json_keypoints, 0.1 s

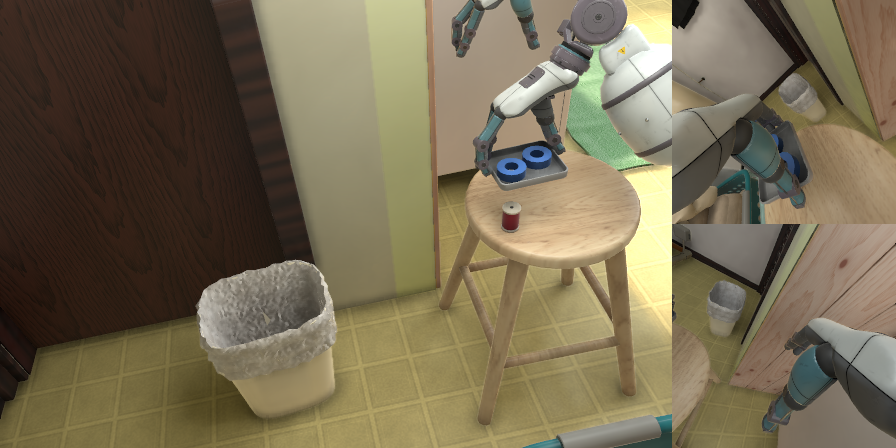R 596 -266 662, 0 0 -100, 100 0 0, 119, tips 21 -14 152, 30 130 154, 6 130 155. L 577 1 588, -4 18 -98, -96 -28 -1, 119, tips 21 12 152, 30 -127 154, 6 -126 154. Camera 731 880 1281, 16 -71 -69, -99 -9 -14
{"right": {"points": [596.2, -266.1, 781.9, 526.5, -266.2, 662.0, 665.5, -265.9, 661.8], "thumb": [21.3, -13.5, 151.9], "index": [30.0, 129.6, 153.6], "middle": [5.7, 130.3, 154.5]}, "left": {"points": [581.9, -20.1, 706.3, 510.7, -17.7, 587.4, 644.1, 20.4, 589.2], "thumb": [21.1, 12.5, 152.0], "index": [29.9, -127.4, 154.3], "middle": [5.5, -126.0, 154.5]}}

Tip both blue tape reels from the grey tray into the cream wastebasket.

{"right": {"points": [596.2, -266.2, 781.6, 526.5, -266.2, 661.8, 665.5, -266.0, 661.5]}, "left": {"points": [636.0, -4.9, 713.7, 572.1, -2.8, 594.9, 689.4, 35.3, 596.5], "thumb": [21.1, -13.4, 157.5], "index": [28.9, -111.9, 157.8], "middle": [5.7, -116.5, 154.8]}}
